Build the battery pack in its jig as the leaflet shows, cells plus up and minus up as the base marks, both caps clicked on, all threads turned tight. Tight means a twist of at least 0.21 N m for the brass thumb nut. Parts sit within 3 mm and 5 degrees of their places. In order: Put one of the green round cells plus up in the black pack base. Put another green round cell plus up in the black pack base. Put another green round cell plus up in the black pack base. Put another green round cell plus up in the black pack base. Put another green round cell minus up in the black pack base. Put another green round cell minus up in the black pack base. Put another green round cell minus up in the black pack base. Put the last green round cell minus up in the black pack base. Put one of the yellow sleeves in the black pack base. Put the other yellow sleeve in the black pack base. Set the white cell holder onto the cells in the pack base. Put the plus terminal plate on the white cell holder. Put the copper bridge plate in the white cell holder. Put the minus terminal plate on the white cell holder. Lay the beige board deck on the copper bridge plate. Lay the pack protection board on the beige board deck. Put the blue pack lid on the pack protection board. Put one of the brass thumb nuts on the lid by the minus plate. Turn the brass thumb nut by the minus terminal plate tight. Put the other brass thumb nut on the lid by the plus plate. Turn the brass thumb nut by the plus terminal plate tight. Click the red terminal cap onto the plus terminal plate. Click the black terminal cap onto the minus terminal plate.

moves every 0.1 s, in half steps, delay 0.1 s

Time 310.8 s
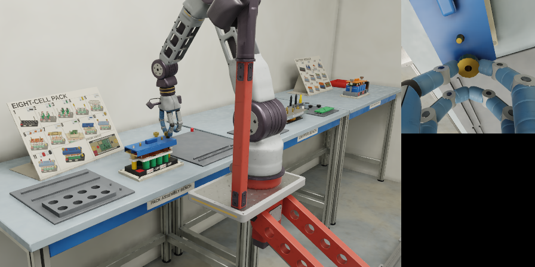C516 R472605620509599505448500586019t518483646i518518646m482506642r482496641e513475571

Ri498459476
R500500500500510500500i498459476
R500500497500524500500i498459476
R501500496500528500500i498459476
Ri498459476
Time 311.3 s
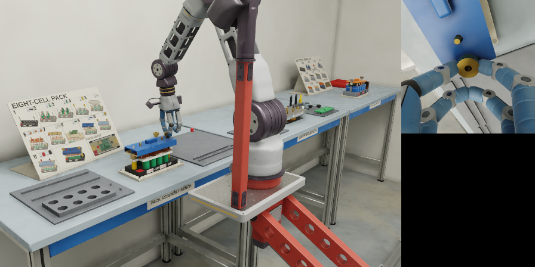C516 R472605620510599504457500590019t518483646i518518646m482506642r482496641e513475571

R500500500500506500500i498459476
R500500500i498459476
Ri498459476
R501500499500510500500i498459476
R501500496500526500500i498459476
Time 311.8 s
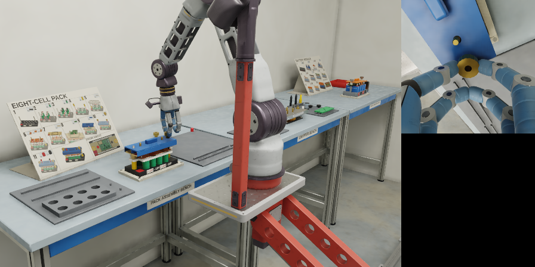C516 R472605619510599504461500592019t518483646i518518646m482506642r482496641e513475571

R501500496500530500500i498459476
R500500497500518500500i498459476
Ri498459476
R500500500i498459476
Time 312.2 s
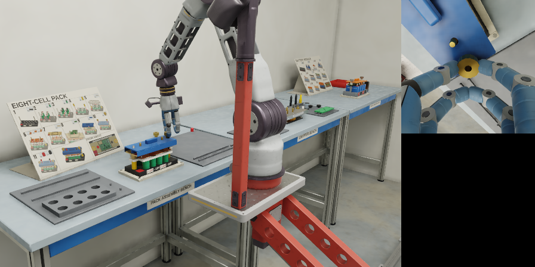C516 R472605619510599503475500597019t518483646i518518646m482506642r482496641e513475572

Ri498459476
R500500500500506500500i498459476
R501500499501516501500i498459476
R500500497501522501500i498459476
R500500497500524500500i498459476
R500500497500518500500i498459476
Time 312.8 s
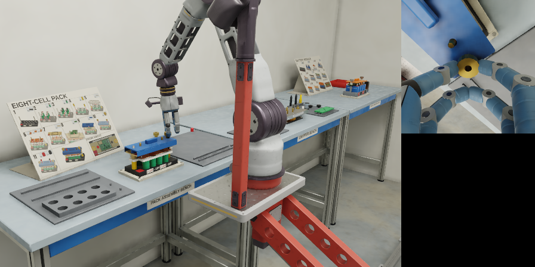C516 R472605619510600502482499598019t518483646i518518646m482506642r482496641e513475571

R500500500500510500500i498459476
R500500500i498459476
Ri498459476
Ri498459476
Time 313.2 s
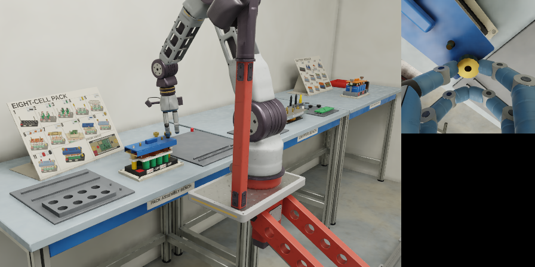C516 R472605618510599501490500599019t518483646i518518646m482506642r482496641e513475572

Rt501515494i499477491m500486493r500513493
Rt500499500i500499500m500499500r500501500
Ri500501500m500501500r500499500
hold
Rt500500499m500500499r500500499
R500500500i500500499m500500499r500500499
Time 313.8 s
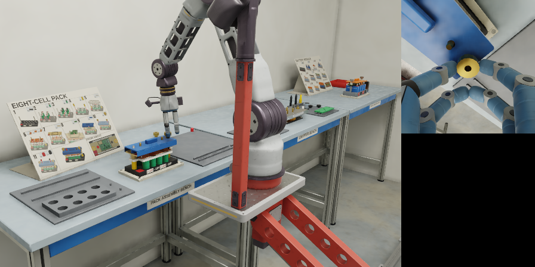C516 R472605618510599501490500600024t517480646i518520647m482508642r482494642e513475572

Rt500496500i500504500m500504501r500495501
Rt501492500i500508500m500513503r500486503
Rt501492500m500515503r500484504
Rt501496500i500503500m500513503r500486503
Rt500500501m500508502r500491502
